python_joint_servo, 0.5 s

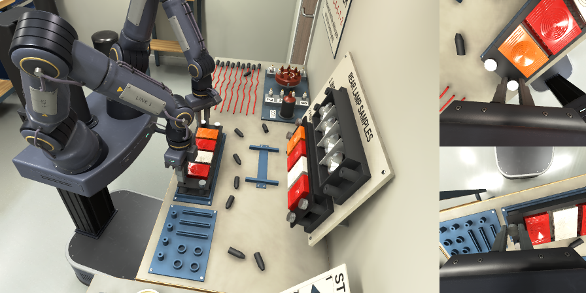R joints -6 31 13 115 -37 47 -134, 395 -118 98, 0 0 -100, -1 100 0, 21. L joints -33 29 -28 127 -14 31 160, 351 166 73, 0 0 -100, -65 -76 -1, 21. Torso joints 524. Base. Camera 681 -679 773, -22 71 -67, 95 31 2
right.servo_j([-0.110, 0.544, 0.232, 2.008, -0.639, 0.825, -2.344])
right.gripper.move(0.021)
left.servo_j([-0.574, 0.502, -0.480, 2.209, -0.249, 0.537, 2.797])
left.gripper.move(0.021)
torso.move(0.524)
base.move(0.000, 0.000, 0.000)

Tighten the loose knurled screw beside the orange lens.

right.servo_j([-0.110, 0.558, 0.229, 2.007, -0.648, 0.815, -2.345])
right.gripper.move(0.000)
left.servo_j([-0.574, 0.501, -0.480, 2.210, -0.250, 0.537, 2.796])
left.gripper.move(0.000)
